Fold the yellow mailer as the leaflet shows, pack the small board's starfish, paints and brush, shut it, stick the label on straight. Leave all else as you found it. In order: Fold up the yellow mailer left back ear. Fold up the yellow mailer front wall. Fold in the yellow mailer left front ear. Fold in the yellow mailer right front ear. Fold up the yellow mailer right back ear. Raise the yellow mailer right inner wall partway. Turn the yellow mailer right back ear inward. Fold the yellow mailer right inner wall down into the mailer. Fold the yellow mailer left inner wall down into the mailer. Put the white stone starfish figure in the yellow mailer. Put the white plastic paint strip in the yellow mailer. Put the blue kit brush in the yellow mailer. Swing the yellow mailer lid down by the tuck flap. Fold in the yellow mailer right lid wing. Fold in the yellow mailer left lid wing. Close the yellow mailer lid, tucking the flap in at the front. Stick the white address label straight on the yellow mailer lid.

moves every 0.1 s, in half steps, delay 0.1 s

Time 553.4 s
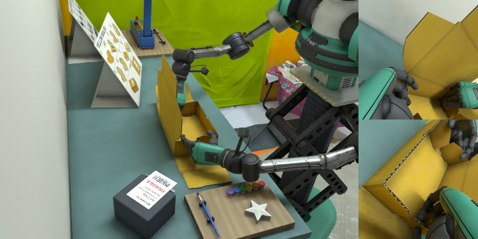C534 R497667510461591516518524405008t518530606i518560607m506545564r490542558l478541552e566627583 L520657461478518596598501522049t521498623i516410624m506456574r490459566l479461559e635634423

R497496499t499499500i499504500m500499508r500500504 Lt494497500i497500500
R499462503499500498500t499495500i499509500r500501503l500500502 Lt495497500
R502428506497500495500t498489502i498513500r500500502
R503426512489502486500t497485509i497516508r500500502l500500502 Li497501499
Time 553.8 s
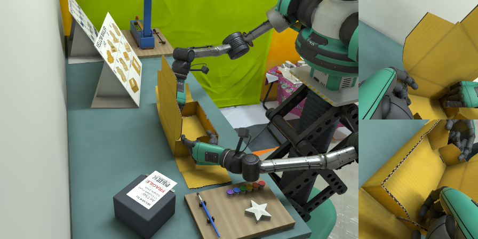C534 R497664510461591515518524405015t517525606i517568608m506543573r490541563l479539556e566626583 L520657461478518596598501522048t521496623i516410624m506456574r490459566l479461559e635634423

R506444517482502476500i498512509
R508454523479504471500r500500501l500500502
R509456525479504471500t499497502r500499501 Lt496499500
R509456525479502471500t500499501 Li497500500
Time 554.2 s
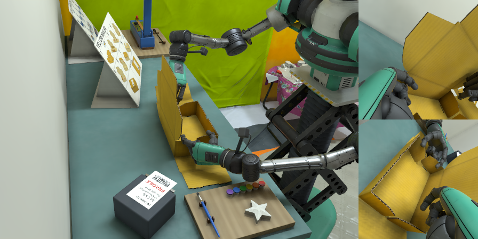C534 R500650513475597505519510402038t514511615i515584616m506544574r490541565l478539558e564624586 L520657461478518596598501522047t521496623i515411624m506456574r490459566l479461559e635634423

R508458523476502470500t501499501l501500501 Li496500500
R509458525476504470500t501500500
R510462522480504473500 Lt495500500
R504476514488502482500
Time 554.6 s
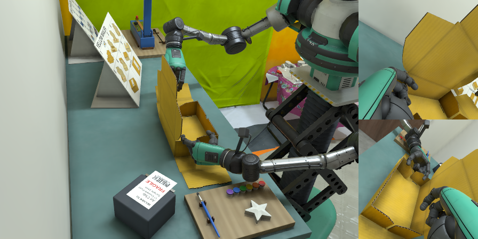C534 R503640518495599488517489402040t515509616i515584617m506544574r490540566l479539560e564623588 L520657461478518596598501522047t521496623i515411624m506456574r490459566l479461559e635634423

R500494504
hold
hold
Lm500500501
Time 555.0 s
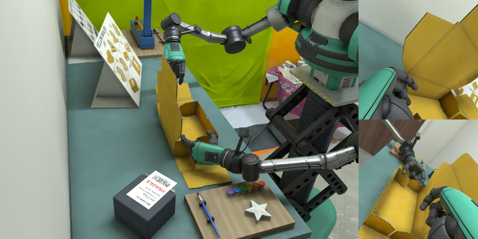C534 R504637519503598483515482403040t515509615i515584617m506544574r490540566l479539560e564622588 L520657461478518596598501522048t521497623i515411624m506456574r490459566l479461559e635634423

hold
R501504497
hold
Li498500499
hold
Lt496500501
hold
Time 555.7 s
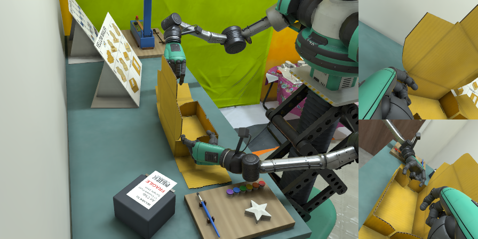C534 R505637519503598483515483403040t515509615i515584617m506544574r490540566l479539560e564623588 L520657461478518596598501522048t520497623i515411624m506456575r490459566l479461559e635634423

Rt501498502i501503503m500500505 Li497500500m500500499
Rt502492506i503510507m499505523 Lt496499500
Rt501485508i504517508m499528544
Rt495482505i507516504m499552544
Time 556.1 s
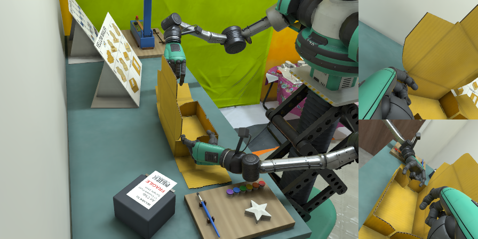C534 R505637519503598483515483403044t516507618i516589620m506543581r490540566l479539560e564623588 L520657461478518596598501522049t521497624i515411624m506456574r490459566l479461559e635634423

Rt500488502i506507501m501555527 Lm499500500
Rt502493500i505504500m502538508 Lt496498500
Rt502497500m501517500
hold
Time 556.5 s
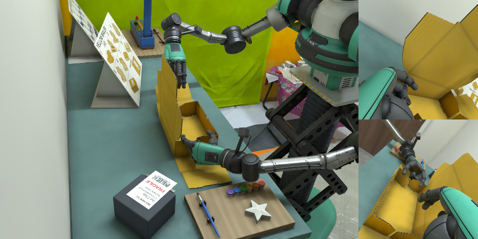C534 R505637519503598483515483403096t515489623i523604625m506600626r490540566l479539560e564623588 L520657461478518596598501522048t521497624i515411624m506456574r490459566l479461559e635634423

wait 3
Li497499500m501500501
hold
Lt496499499
hold
Li497501500
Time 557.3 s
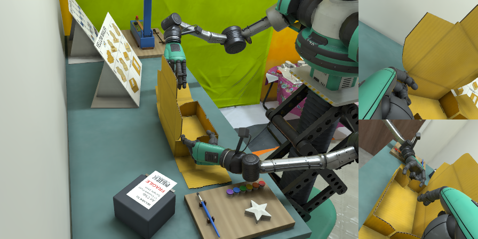C534 R505637519503598483515483403096t515488623i524605625m506606625r490540566l479539560e564623588 L520657461478518596598501522048t521497624i515410624m506456575r490459566l479461559e635634423

Lt496499500
Lt495499501m500500499
hold
Lt495499500
Lt494499500
hold
Li497501499
Li498501499
Lt494498500
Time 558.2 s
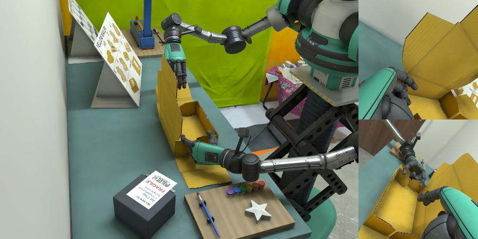C534 R505637519503598483515483403096t515488623i524605625m506606625r490540566l479539560e564622588 L520657461478518596598501522048t520497624i515411624m506456574r490459566l479461559e635634423

R497506507t500507501i500497501m500497500
R492514539496504500500t500513501i500491500m500491500
R486524574492510498500t500516501i500488500m500488500
R484530594489512498500t500513500i500490499m500488500
R484530596490512499500t500513500i500490500m500488500
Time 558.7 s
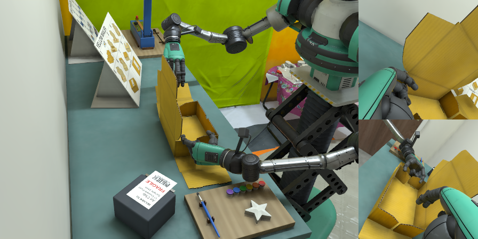C534 R503639527502598480512480403082t515500624i524595626m506598625r490540566l479539560e567624593 L520657460478518596598501522048t520497624i515411624m506456574r490459566l479461559e635634423

R483530595490512499500t500507500i500494500m500488500
R481530593490512499500t500505500i500494500m500495500 Lm500500501
R483536587489514498500i500495500m500495500
R485544576484514498500t500504500i500498500m500499500
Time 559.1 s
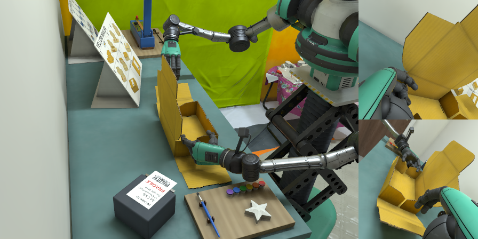C534 R500644547500596472503472404059t515511624i524586625m506584625r490540566l479539560e573626603 L520657461478518596598501522048t520497624i515411624m506456574r490459566l479461559e635634423

R490556554476514499500t500514499i499494500m500493499r500501498l500500498 Li497499500
R495564532469514501500t500502500i500498500m500498500r500501500l500500499 Lt494498500m500500499
R501578509468514502500t500497500r500500501l500499500
R503580491471514502500l500500501
